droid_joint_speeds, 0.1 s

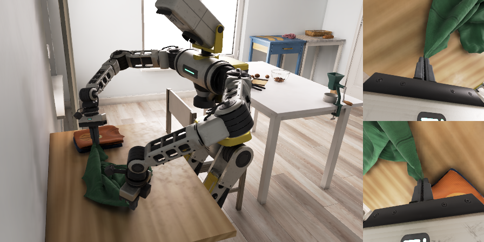R joints 82 47 -103 92 -83 60 -13, 465 -188 64, -1 28 -96, 80 -58 -17, 3. L joints 93 55 -121 90 -72 53 -26, 458 275 56, 1 -28 -96, -78 -61 17, 2. Torso joints 372. Base. Camera 713 1041 710, -44 -80 -41, -88 47 3

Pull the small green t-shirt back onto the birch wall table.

[-0.02, -0.01, -0.01, -0.02, -0.01, -0.02, -0.01, 0.99, 0.00, 0.00, 0.00, 0.00, 0.00, 0.00, 0.00, 1.00, 0.000, 0.000, 0.000, 0.00]
